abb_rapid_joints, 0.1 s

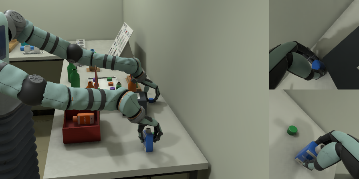R joints 70 21 -61 42 77 -47 27, 673 -77 825, -4 11 -99, 94 34 0, 30, tips 13 18 105, 18 60 106, 3 61 105. L joints 52 35 -24 40 52 -53 30, 671 387 796, 0 0 -100, -98 -19 0, 24, tips 12 -21 105, 18 -57 106, 3 -59 105. Torso joints 264. Base. Camera 701 -1092 1383, -7 94 -34, 100 8 0
T_ROB_R: MoveAbsJ [69.6,21.5,-60.5,41.6,77.3,-46.9,27.1], vmax, fine, tool0;
T_ROB_R: g_MoveTo 30.0;
T_ROB_R: Set_thumb [12.9,17.9,104.9];
T_ROB_R: Set_index [17.9,59.9,105.8];
T_ROB_R: Set_middle [3.4,61.1,105.2];
T_ROB_L: MoveAbsJ [52.2,34.9,-24.1,39.9,51.5,-52.9,29.6], vmax, fine, tool0;
T_ROB_L: g_MoveTo 24.4;
T_ROB_L: Set_thumb [12.5,-20.5,104.9];
T_ROB_L: Set_index [17.5,-56.5,106.1];
T_ROB_L: Set_middle [3.2,-58.5,105.3];
Set_torso [263.7];
Set_base [0.0,0.0,0.0];

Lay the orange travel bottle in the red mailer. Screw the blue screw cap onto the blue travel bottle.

T_ROB_R: g_MoveTo 10.7;
T_ROB_R: Set_thumb [12.9,22.9,104.9];
T_ROB_R: Set_index [17.9,53.0,105.8];
T_ROB_R: Set_middle [3.4,56.2,105.2];
T_ROB_L: g_MoveTo 20.0;
T_ROB_L: Set_thumb [12.5,-21.3,104.9];
T_ROB_L: Set_index [17.6,-54.1,105.6];
T_ROB_L: Set_middle [3.2,-53.6,105.3];
Set_base [0.2,-0.1,0.0];
